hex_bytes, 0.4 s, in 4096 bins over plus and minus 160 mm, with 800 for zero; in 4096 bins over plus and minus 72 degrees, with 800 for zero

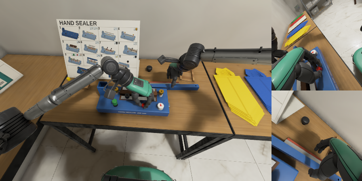R 180 444 408, -1 99 -14, 2 14 99, 55, tips 15 12 124, 24 82 125, 7 82 125, -10 40 66, -22 40 59. L 26 427 258, 6 100 -7, -99 7 8, 7, tips 15 -35 124, 24 -55 126, 6 -58 125, -10 -43 56, -22 -42 51. Base. Head 4 43. Camera 494, -1 79 61, 100 1 0

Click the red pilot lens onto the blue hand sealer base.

8008008008008008006B98008008008008008008008008008008008008008008007FD802825800800800FFF80784C81D8077D380D8037DC817800800800800800800800800800800800
